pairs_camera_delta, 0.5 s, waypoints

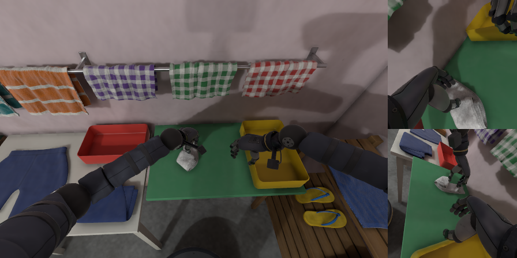R 189 116 687, 0 65 76, -84 -41 35, 47, tips 15 16 125, 21 78 125, 4 78 125, -12 78 122, -28 81 109. L -9 77 778, 3 59 80, -43 73 -53, 37, tips 15 -21 125, 21 -73 125, 4 -73 125, -13 -74 122, -28 -75 110. Base. Head 0 50. Camera 1534, 0 -64 -77

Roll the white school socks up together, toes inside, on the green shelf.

R: position x=+0 y=+0 z=+0 thumb thumb_x=+0 thumb_y=+0 thumb_z=+0 index index_x=+0 index_y=+0 index_z=+0 middle middle_x=+0 middle_y=+1 middle_z=+0 ring ring_x=+0 ring_y=+1 ring_z=+0 little little_x=+0 little_y=+0 little_z=+0 | L: position x=-30 y=+53 z=-28 rotation rx=+0.9 ry=+9.5 rz=+10.5 grip=+1 thumb thumb_x=+0 thumb_y=+1 thumb_z=+0 index index_x=+0 index_y=-1 index_z=+0 middle middle_x=+0 middle_y=-1 middle_z=+0 ring ring_x=+0 ring_y=-1 ring_z=+0 little little_x=+0 little_y=+0 little_z=+0 | base forward=+0 left=+0 turn_left=+0.0 | head pan=+0.1 tilt=+0.0
